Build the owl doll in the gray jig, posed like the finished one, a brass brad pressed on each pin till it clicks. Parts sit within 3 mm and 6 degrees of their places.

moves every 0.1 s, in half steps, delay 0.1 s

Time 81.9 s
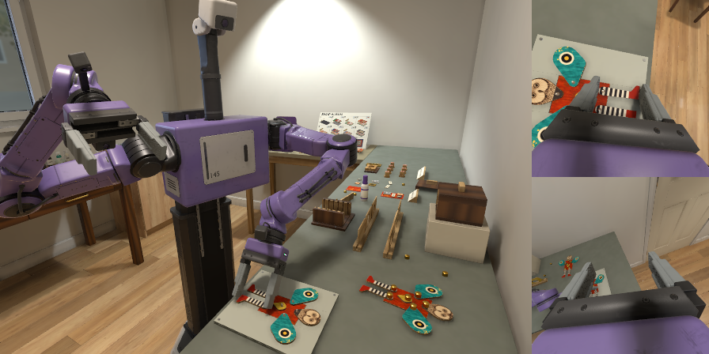C517 R448525356564548441432501427094e353554407 L488615384468576444413499549071e559550475

hold
L502500501498500499510
L502500501498500499507
hold
hold
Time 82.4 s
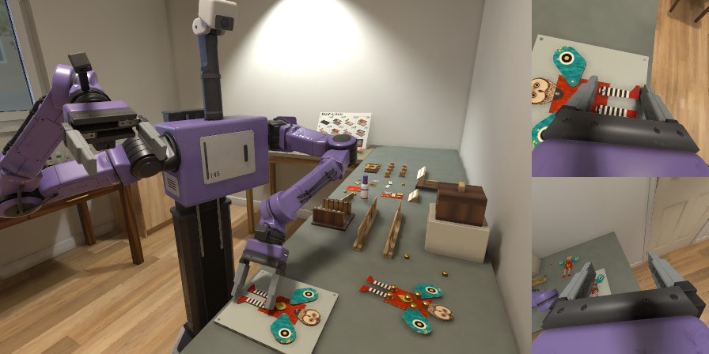C517 R448525356564548441432501427094e353554407 L488615384468576443413500549078e559550475

L500498500
L500490500
L500478500
L503458502503498499500
L513440506503496499500
L545430515507484497500
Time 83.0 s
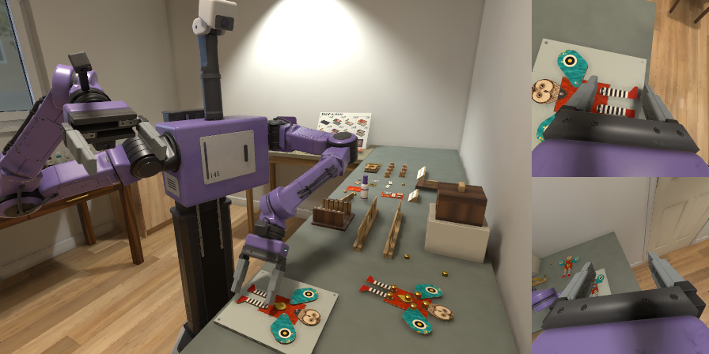C517 R448525356564548441432501427094e353554407 L488611384469577444413500548078e559548476

L581428529508472496460
L611438539513460494460
L625450546515456495475
L630464547517454497500
L630472547517454497500
